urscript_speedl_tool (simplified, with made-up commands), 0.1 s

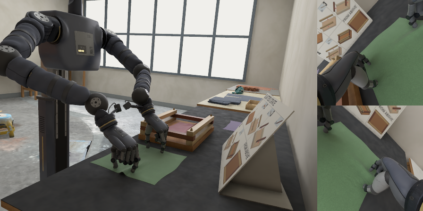R -84 345 702, -1 100 0, 93 1 -36, 31, tips 14 15 124, 15 76 125, 7 44 68, -10 40 61, -21 40 55. L 12 345 889, 0 100 0, -82 0 57, 36, tips 14 -11 125, 15 -80 125, 7 -43 70, -10 -40 62, -21 -40 56. Base. Camera 1160, 1 19 98, 100 -8 0

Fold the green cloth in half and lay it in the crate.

right: speedl(in_tool([0.000, 0.000, 0.000, 0.00, 0.00, 0.00]), a=5)
right: rq_move(222)
right: set_thumb([0.000, 0.015, -0.001])
right: set_index([0.000, -0.017, 0.000])
right: set_middle([0.000, 0.000, 0.000])
right: set_ring([0.000, 0.000, 0.000])
right: set_little([0.000, 0.000, 0.000])
left: speedl(in_tool([0.000, 0.000, 0.000, 0.00, 0.00, 0.00]), a=5)
left: rq_move(206)
left: set_thumb([-0.001, -0.016, 0.001])
left: set_index([0.002, 0.015, 0.001])
left: set_middle([-0.001, -0.001, -0.017])
left: set_ring([0.001, 0.001, -0.015])
left: set_little([0.001, -0.010, -0.009])
set_base([0.000, 0.000, 0.00])
